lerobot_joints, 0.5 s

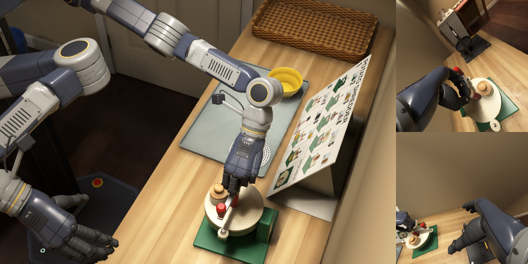R joints -19 103 83 104 -51 -100 -37, 525 -319 1219, 31 59 -74, 88 -47 0, 96, tips 15 -12 123, 21 106 124, 4 106 125, -13 107 122, -28 104 102. L joints -9 85 -33 3 69 -79 -81, 665 -7 1036, 1 0 -100, -5 100 0, 21, tips 18 -28 124, 24 -65 125, 6 -64 125, -10 -43 56, -22 -42 51. Torso joints 667. Base. Camera 917 -597 1997, -33 55 -77, 87 48 -3
{"right_j1.pos": -18.7, "right_j2.pos": 103.1, "right_j3.pos": 83.2, "right_j4.pos": 104.1, "right_j5.pos": -50.5, "right_j6.pos": -100.2, "right_j7.pos": -37.2, "right_grip.pos": 100, "right_thumb_x.pos": 14.9, "right_thumb_y.pos": -12.0, "right_thumb_z.pos": 123.1, "right_index_x.pos": 21.1, "right_index_y.pos": 105.7, "right_index_z.pos": 124.2, "right_middle_x.pos": 4.0, "right_middle_y.pos": 106.3, "right_middle_z.pos": 125.3, "right_ring_x.pos": -12.5, "right_ring_y.pos": 106.7, "right_ring_z.pos": 121.6, "right_little_x.pos": -28.1, "right_little_y.pos": 104.4, "right_little_z.pos": 102.2, "left_j1.pos": -9.1, "left_j2.pos": 84.7, "left_j3.pos": -32.5, "left_j4.pos": 3.2, "left_j5.pos": 68.7, "left_j6.pos": -79.3, "left_j7.pos": -80.9, "left_grip.pos": 22, "left_thumb_x.pos": 17.5, "left_thumb_y.pos": -28.3, "left_thumb_z.pos": 124.2, "left_index_x.pos": 23.5, "left_index_y.pos": -65.4, "left_index_z.pos": 125.1, "left_middle_x.pos": 5.7, "left_middle_y.pos": -64.1, "left_middle_z.pos": 124.6, "left_ring_x.pos": -10.0, "left_ring_y.pos": -43.4, "left_ring_z.pos": 56.2, "left_little_x.pos": -21.7, "left_little_y.pos": -41.6, "left_little_z.pos": 50.8, "t1.pos": 666.6, "forward.pos": 0.0, "left.pos": 0.0, "turn_left.pos": 0.0}

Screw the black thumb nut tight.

{"right_j1.pos": -18.6, "right_j2.pos": 103.1, "right_j3.pos": 83.2, "right_j4.pos": 104.1, "right_j5.pos": -50.5, "right_j6.pos": -100.2, "right_j7.pos": -37.3, "right_grip.pos": 100, "right_thumb_x.pos": 14.9, "right_thumb_y.pos": -12.0, "right_thumb_z.pos": 123.1, "right_index_x.pos": 21.1, "right_index_y.pos": 105.6, "right_index_z.pos": 124.3, "right_middle_x.pos": 3.9, "right_middle_y.pos": 106.3, "right_middle_z.pos": 125.3, "right_ring_x.pos": -12.6, "right_ring_y.pos": 106.7, "right_ring_z.pos": 121.6, "right_little_x.pos": -28.2, "right_little_y.pos": 104.3, "right_little_z.pos": 102.2, "left_j1.pos": -3.2, "left_j2.pos": 75.3, "left_j3.pos": -34.3, "left_j4.pos": 25.4, "left_j5.pos": 65.3, "left_j6.pos": -77.4, "left_j7.pos": -62.3, "left_grip.pos": 30, "left_thumb_x.pos": 17.8, "left_thumb_y.pos": -23.8, "left_thumb_z.pos": 124.2, "left_index_x.pos": 23.8, "left_index_y.pos": -70.1, "left_index_z.pos": 125.0, "left_middle_x.pos": 5.6, "left_middle_y.pos": -68.7, "left_middle_z.pos": 124.6, "left_ring_x.pos": -10.2, "left_ring_y.pos": -43.6, "left_ring_z.pos": 56.1, "left_little_x.pos": -21.3, "left_little_y.pos": -41.6, "left_little_z.pos": 50.7, "t1.pos": 666.7, "forward.pos": 0.0, "left.pos": -0.1, "turn_left.pos": 0.0}
